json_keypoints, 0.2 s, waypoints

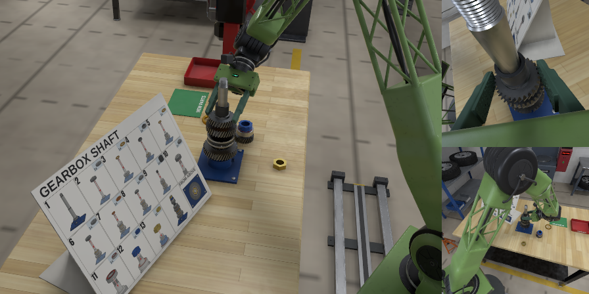R 679 55 1044, -23 81 -54, 96 27 0, 65. Base. Camera -21 924 1772, 50 -63 -60, -76 -65 4
{"arm": {"points": [705.9, -41.9, 1109.4, 637.6, 43.5, 1044.2, 719.7, 66.8, 1044.5]}, "base": [0.0, 0.0, 0.000]}

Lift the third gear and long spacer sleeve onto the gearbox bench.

{"arm": {"points": [706.0, -41.9, 1112.9, 642.3, 44.8, 1047.7, 714.9, 65.4, 1047.9]}}
